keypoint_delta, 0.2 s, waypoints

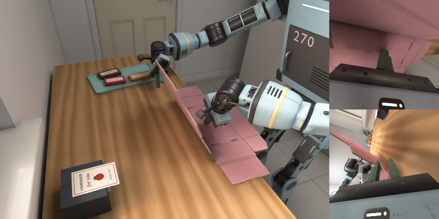R -14 483 838, 6 28 -96, -52 83 21, 24. L 170 550 667, -16 89 43, -31 -46 84, 0. Base. Camera 1434, 1 60 80, 100 -1 0

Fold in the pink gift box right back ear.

R497503494493544511518522514 L500509501500498504503502496 B500500500
